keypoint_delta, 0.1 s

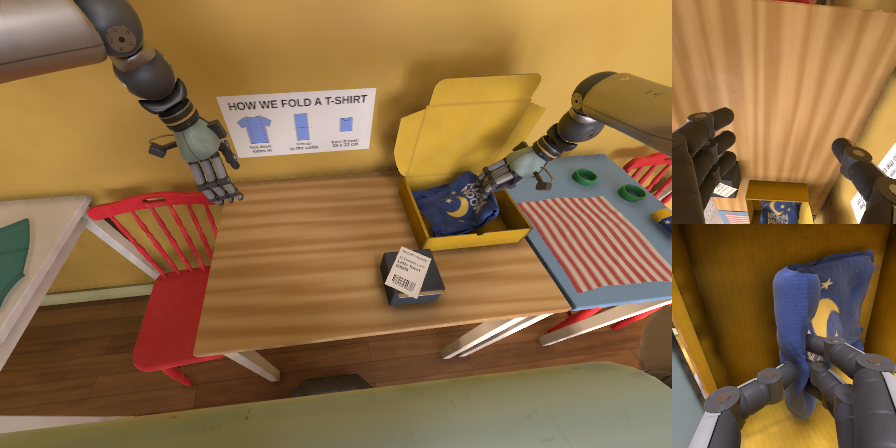R 446 530 527, -38 92 7, -92 -37 -12, 0, tips 0 4 138, 23 25 146, 0 16 150, -23 24 147. L -237 399 429, 24 97 3, -11 0 99, 90, tips 0 54 145, 23 -53 146, 0 -53 147, -23 -53 147. Base. Head -6 53. Camera 623, 0 80 60, 100 0 0

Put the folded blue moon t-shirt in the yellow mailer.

R508504499502500503502500504t500514489i500500500m500473488r500500500 L500500500500500500500500500t500500500i500501500m500500500r500500500 B500500500 E500500
